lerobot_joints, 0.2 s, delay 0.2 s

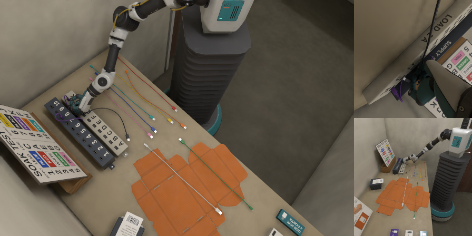R joints -23 49 66 -40 -31 16, 264 -733 882, -8 -97 -24, 90 3 -43, 0, tips 17 38 107, 19 52 108, 7 44 67, -10 42 60, -22 40 54. Torso joints 458. Base. Camera 850 -373 2041, -39 13 -91, 9 99 11
{"j1.pos": -23.2, "j2.pos": 48.6, "j3.pos": 65.8, "j4.pos": -39.7, "j5.pos": -31.4, "j6.pos": 16.0, "grip.pos": 0, "thumb_x.pos": 16.9, "thumb_y.pos": 37.9, "thumb_z.pos": 106.8, "index_x.pos": 19.2, "index_y.pos": 51.9, "index_z.pos": 108.4, "middle_x.pos": 6.7, "middle_y.pos": 44.4, "middle_z.pos": 66.6, "ring_x.pos": -9.6, "ring_y.pos": 41.8, "ring_z.pos": 59.6, "little_x.pos": -21.7, "little_y.pos": 40.1, "little_z.pos": 54.2, "t1.pos": 458.1, "forward.pos": 0.0, "left.pos": 0.0, "turn_left.pos": 0.0}

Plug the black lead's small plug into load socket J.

{"j1.pos": -23.9, "j2.pos": 48.4, "j3.pos": 64.5, "j4.pos": -47.5, "j5.pos": -30.8, "j6.pos": 22.4, "grip.pos": 0, "thumb_x.pos": 17.9, "thumb_y.pos": 42.4, "thumb_z.pos": 104.7, "index_x.pos": 19.9, "index_y.pos": 48.0, "index_z.pos": 105.6, "middle_x.pos": 5.9, "middle_y.pos": 44.4, "middle_z.pos": 66.3, "ring_x.pos": -9.8, "ring_y.pos": 41.9, "ring_z.pos": 59.0, "little_x.pos": -21.4, "little_y.pos": 40.6, "little_z.pos": 53.8, "t1.pos": 458.1, "forward.pos": 0.0, "left.pos": 0.1, "turn_left.pos": 0.0}
